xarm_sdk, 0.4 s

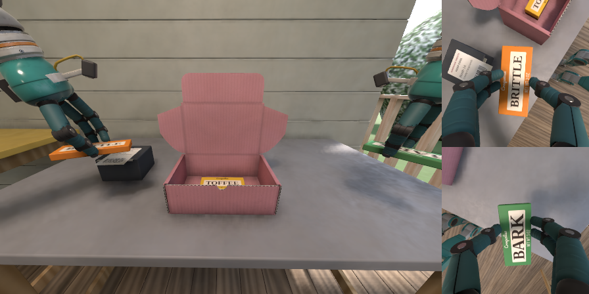R 472 -346 160, 11 5 -99, 53 -85 2, 46, tips 0 -31 145, 12 32 146, -12 32 146. L 474 255 163, 20 -26 -94, -89 -44 -7, 43, tips 0 31 145, 12 -27 146, -12 -32 147. Base. Head 0 22. Camera 198 2 266, 93 0 -37, 0 -100 0
right.set_servo_cartesian([471.9, -346.3, 159.5, 178.9, -6.8, 32.3])
right.set_gripper_position(308)
right.move_thumb(0.0, -30.9, 144.9)
right.move_index(11.5, 31.8, 146.3)
right.move_middle(-11.5, 32.1, 146.1)
left.set_servo_cartesian([473.9, 255.1, 163.4, -175.7, -19.1, -65.1])
left.set_gripper_position(291)
left.move_thumb(0.0, 30.8, 144.6)
left.move_index(11.5, -27.0, 146.1)
left.move_middle(-11.5, -31.8, 146.9)
base.move(0.0, 0.0, 0.0)
head.move(0.0, 22.0)

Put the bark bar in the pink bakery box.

right.set_servo_cartesian([474.7, -348.3, 157.2, 179.1, -6.6, 32.3])
right.set_gripper_position(207)
right.move_thumb(0.0, -2.8, 135.0)
right.move_index(11.5, 7.4, 140.2)
right.move_middle(-11.5, 12.3, 141.2)
left.set_servo_cartesian([476.7, 253.2, 162.6, -175.8, -18.9, -65.0])
left.set_gripper_position(192)
left.move_thumb(0.0, 3.8, 135.6)
left.move_index(11.5, -6.8, 140.4)
left.move_middle(-11.5, -7.8, 138.9)
base.move(1.1, -0.5, 0.0)
